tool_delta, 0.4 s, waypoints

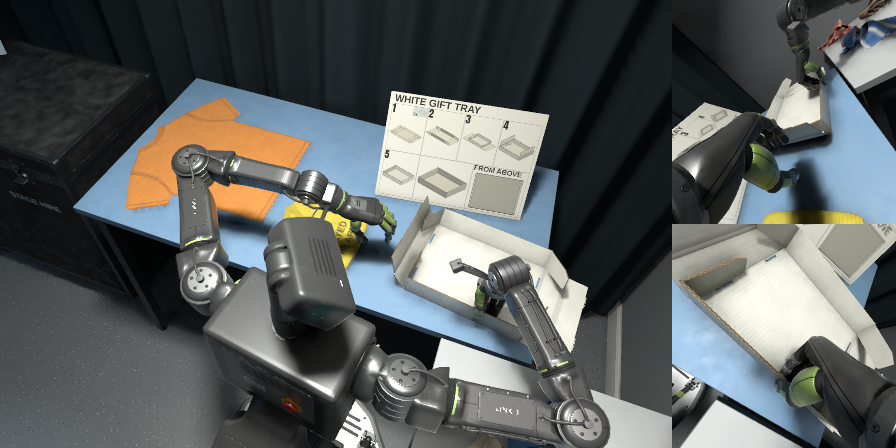R 353 1059 584, -13 93 -34, 30 36 88, 0, tips 15 40 122, 17 53 124, 4 53 123, -12 49 121, -27 54 110. L 114 988 757, 31 95 -2, -95 31 9, 42, tips 15 -19 125, 21 -75 125, 4 -75 125, -12 -76 122, -28 -78 109. Base. Camera 1892, 1 78 63, 100 -1 0

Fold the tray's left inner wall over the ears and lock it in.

R499500501501500500500t500526487i503482491m500493496r500500500l500500500 L507490517503503507499t500500500i500500500m500500500r500500500l500500500 B500500500
